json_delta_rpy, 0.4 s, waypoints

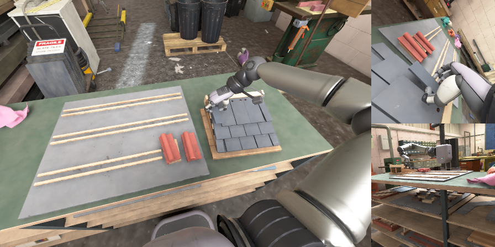R 462 -225 924, 4 0 -100, 11 99 0, 14, tips 14 20 91, 14 56 92, 6 37 53, -8 36 47. Base. Head -14 53. Camera 123 -20 1345, 59 -15 -80, -25 -97 0

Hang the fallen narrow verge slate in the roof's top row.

{"arm": {"position": {"x": 2.9, "y": -1.1, "z": -10.6}, "rotation": {"roll": -0.2, "pitch": 0.3, "yaw": 0.0}, "grip": 0.00, "thumb": {"thumb_x": 0.8, "thumb_y": 11.1, "thumb_z": -5.0}, "index": {"index_x": 2.1, "index_y": -12.7, "index_z": -6.0}, "middle": {"middle_x": 0.0, "middle_y": 0.0, "middle_z": -0.1}, "ring": {"ring_x": 0.0, "ring_y": -0.9, "ring_z": 0.7}}, "base": {"forward": -0.3, "left": 0.3, "turn_left": 0.0}, "head": {"pan": 0.6, "tilt": -0.1}}
